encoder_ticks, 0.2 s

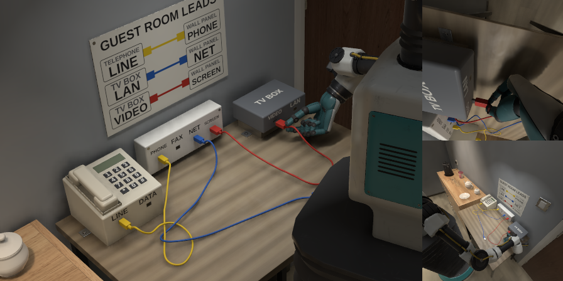R joints 0 55 68 105 -66 104, 418 -479 52, 69 71 -12, -16 -1 -99, 0, tips 15 37 125, 16 55 126, 7 44 67, -10 41 59, -22 41 53. Torso joints 389. Base. Camera -204 886 1070, 44 -69 -57, -86 -50 -7
2053,2672,2826,3238,1295,3226,0,15,37,125,16,55,126,7,44,67,-10,41,59,-22,41,53,389,0,0,2048

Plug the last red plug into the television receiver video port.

2068,2666,2813,3227,1285,3224,0,16,44,122,17,50,124,7,44,66,-10,42,58,-21,41,53,389,0,0,2048
